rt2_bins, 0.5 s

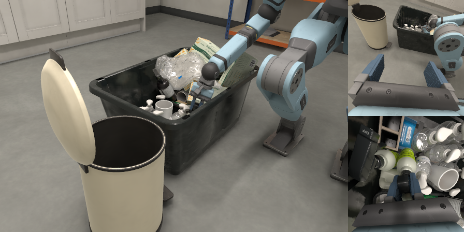R 261 -485 205, 31 -13 -94, 41 -88 26, 21. L 424 71 505, 4 -91 -40, -100 -6 3, 94. Camera 1148 73 805, -68 -51 -53, -63 78 5

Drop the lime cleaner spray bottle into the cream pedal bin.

0 122 130 203 128 128 128 255 128 128 128 128 128 128 0
